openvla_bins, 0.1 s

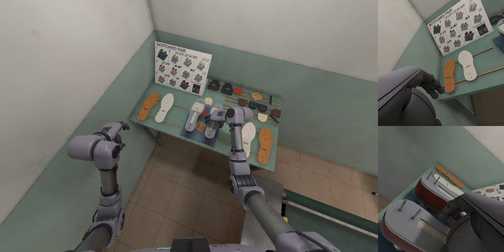R 157 -13 805, -2 37 93, -91 -39 14, 75, tips 15 2 125, 25 91 126, 5 93 126, -11 40 61, -27 38 55. L -320 51 625, 0 39 92, 4 92 -39, 71, tips 15 -4 124, 24 -90 126, 5 -90 126, -11 -40 66, -27 -38 60. Base. Camera 1652, 0 -39 -92

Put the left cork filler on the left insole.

128 127 125 128 128 128 192 128 128 128 128 127 128 128 127 128 128 128 128 128 128 128 128 128 128 128 128 128 187 128 128 128 128 128 128 128 128 128 128 128 128 128 128 128 128 128 128
